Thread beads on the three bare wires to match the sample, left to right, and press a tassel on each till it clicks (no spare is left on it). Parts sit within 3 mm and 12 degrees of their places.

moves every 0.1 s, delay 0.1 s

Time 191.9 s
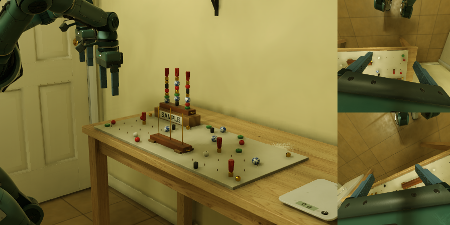C516 R452581609500600500459500591110e415504548 L421571690500600500458500591110e370526744

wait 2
R501499499500501500500
R502498496500503499500
R502497494501505499500
R503496492501507498500
R504495489501509498500
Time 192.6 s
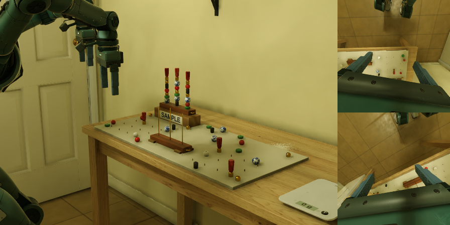C516 R453581608501600500462500593110e414504547 L421571690500600500458500591110e371526744

R504494487501511498500
R504494485501513498500e489499490
R505493483502515497500e486499488
R505492482503517497500e485501486
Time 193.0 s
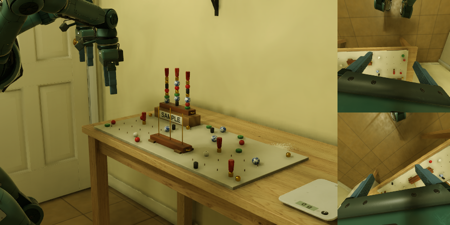C516 R455578603504600502477499597110e410505542 L421571690500600500458500591110e370526744

R505492480503519497500
R504493479504520498500
R503493479505521498500
R502494479506522498500
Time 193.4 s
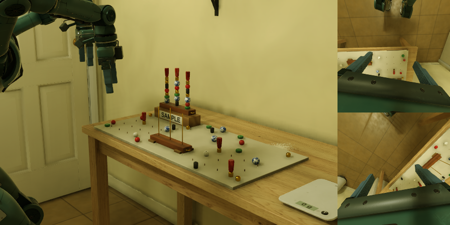C516 R457575595509599505503495600110e404506536 L421571690500600500458500591110e370526744

R501496479506523498500
R501497479507524499500
R500498481508524500500e483516481
R499500483509524501500e485519481
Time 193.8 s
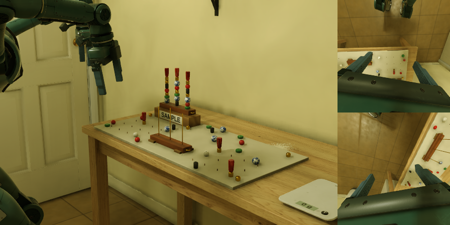C516 R457573585514598512539483590110e394512526 L421571690500600500458500591110e370527744

R498502486510524501500e486521482
R498503489511524502500e488522484
R498505493511524503500e491525485
R499506496511523504500e494527486
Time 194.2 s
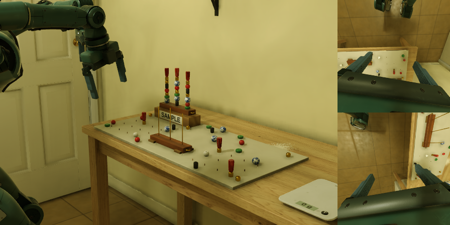C516 R457573580518596520565473571110e390519520 L421571690500600500458500591110e370526744

R498506500512523505500e496528488
R498506504513522506500e498528490
R498507509512520506500e501528492
R499507513512519507500e505528494
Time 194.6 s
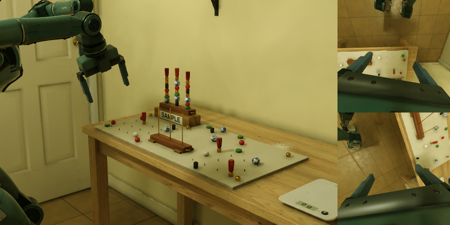C516 R456576579520593530586469541110e388530515 L421571690500600500458500591110e370526744

R500506516512518508500e508528496
R500504519511517508500e511524499
R499503521510515508500e513523501
R499501524509514508500e515521502
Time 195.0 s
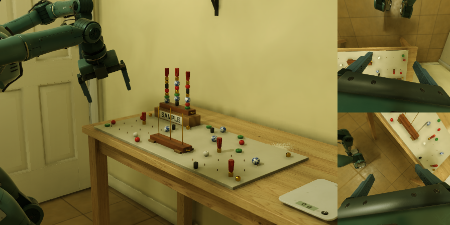C516 R456578585519589541596474512110e391542513 L421571690500600500458500591110e370526744

R499499525508514508500e517517504
R498498526507513508500e518513505
R498496526506512507500e518510506
R498495526505511507500e519507508
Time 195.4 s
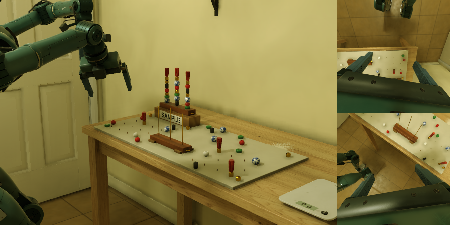C516 R455578596518586548598485489110e397549515 L421571690500600500458500591110e370526744

R497494525504511507500
R497493524503511506500
R497492522502510505500e519501511
R497492520501510504500e515492509 Le500498500
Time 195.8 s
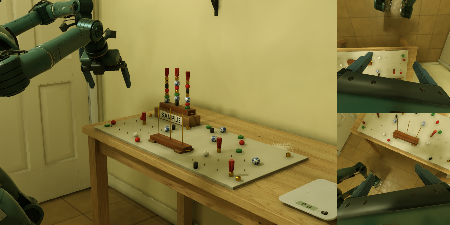C516 R454576607518585550596497471110e408552520 L421571690500600500458500591110e371526744

R497492518501510503500e513488509 Le500499499
R497491518500511503500e513486510
R497489517500512503500e514484512
R498489514499511502500e511484509
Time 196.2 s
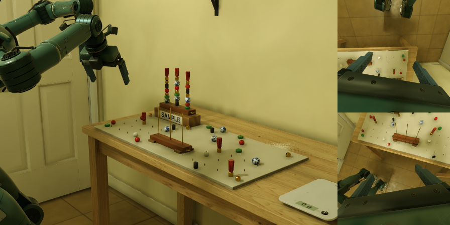C516 R453573613520585548592501461110e412549522 L421571690500600500458500591110e370526744

R498492510499510501500e508485508
R499492508499510501500e506485506
R500492506499510500500e505485507
R500493504499509500500e503487505
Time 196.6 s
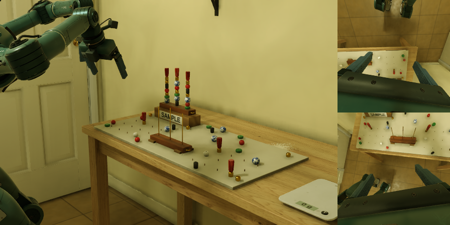C516 R452569618525586544585503447110e415542526 L421571690500600500458500591110e370526744

R500494503499508500500e503489505
R500494502499508500500e501488503
R500495502499507499500e501488504
R501495501500506499500e500490504
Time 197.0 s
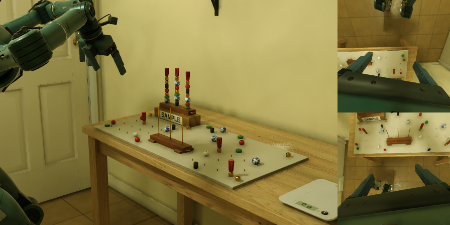C516 R452567620530587539577502437110e417537528 L421571690500600500458500591110e370526744

R501496500500506499500e499492502
R501496500500505499500e499493502
R500497500500504499500e500494503
R500498500e499495501
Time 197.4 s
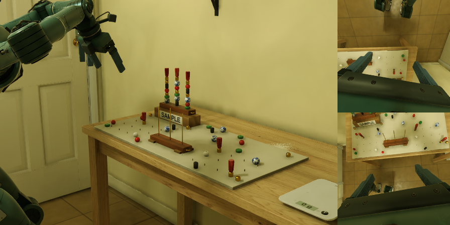C516 R453565620535587536572501430110e416533529 L421571690500600500458500591110e370526744

R500499500500501500500e500497501
hold
hold
hold
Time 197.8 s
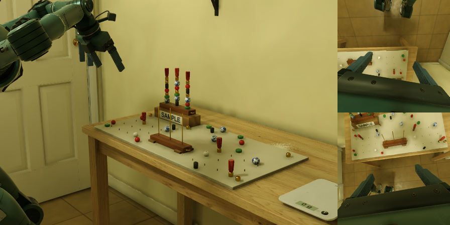C516 R453564620536587535570500429110e416532529 L421571690500600500458500591110e370526744

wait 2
B502497501
B505493503
B508489505
B510485507
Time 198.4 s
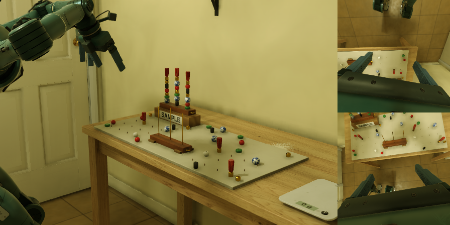C516 R454564620536587535570500429110e418532529 L421571690500600500457500590110e371526744

B512481509
B515477511
B518474512
B520471513
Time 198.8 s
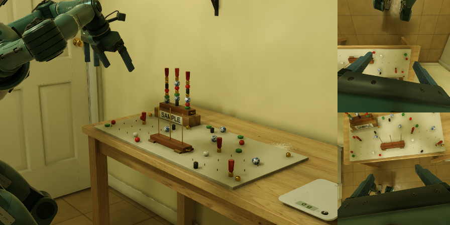C516 R462564618535587536572500431110e428532526 L428571687500600500455500589110e376526740

B521469515
B523466516
B524464517
B526462517
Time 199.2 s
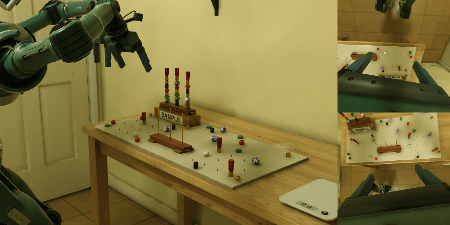C516 R476564615533587538575500434110e446532522 L439571683500600500451500587110e385526734

B526461518
B527461519
B527461519
B527460519
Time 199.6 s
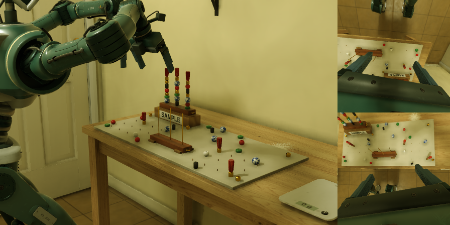C516 R493564613531587539578500438110e468532518 L453571678500600500447500585110e396526726

B527460518
B526462518
B525464517
B524465517
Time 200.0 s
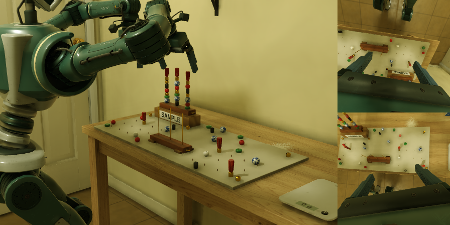C516 R511564611529587541581500442110e491532516 L467571674500600500443500582110e408526719

B523467515
B521469514
R500500500 B519472513
B516475512
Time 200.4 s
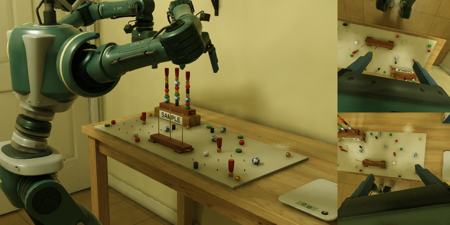C516 R527564611527587542584500446110e511532514 L480571672500600500439500579110e419526714

B514479510
B511483508
B509487506
B506491504
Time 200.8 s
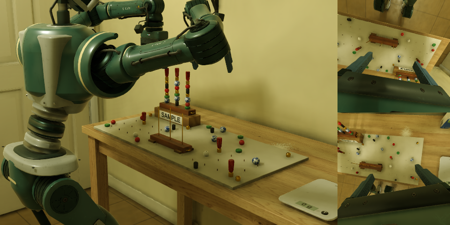C516 R536564611526587543586500448110e523532514 L488571671500600500436500577110e425526711

B504495502
hold
hold
hold
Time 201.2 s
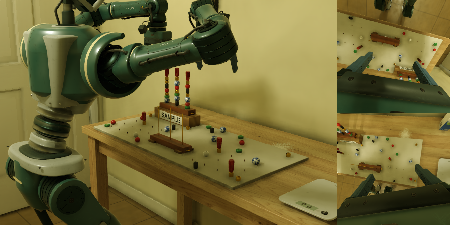C516 R539564611525587543586500449110e527532514 L490571670500600500436500577110e428526710

hold
hold
R500502500 L500502500
R500508500e500508500 L500508500e500508500
R500517500e500517500 L500517500e500517500
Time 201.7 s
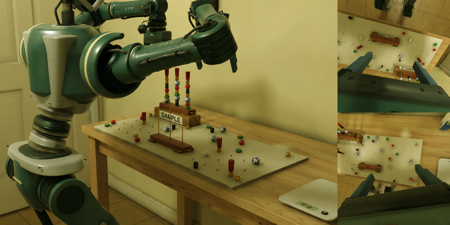C516 R539564611525587543586500449110e527532514 L490571670500600500436500577110e428526710

R500523500e500523500 L500523500e500523500
R500523500e500523500 L500523500e500523500
R500519500e500521500 L500519500e500520500
R500512500e500513500 L500512500e499513500
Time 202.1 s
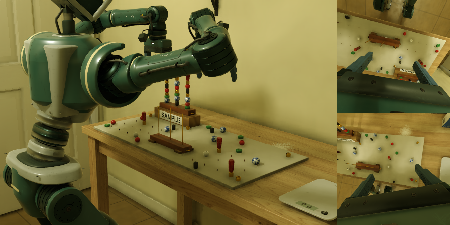C516 R539573611525587543586500449110e527540514 L490580670500600500436500577110e428534710

hold
R500500500
hold
hold
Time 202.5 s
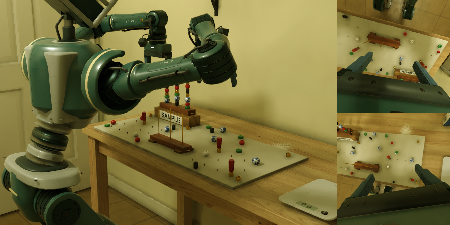C516 R539576611525586543586500449110e527543514 L490582670500600500436500577110e428537710

R501501501500500500460 L500501501500499500460
R503506507500500500460 L501506504499493501460
R507511515500500500460 L502513508498485502460
R511517524500500500460 L504519512497475503460
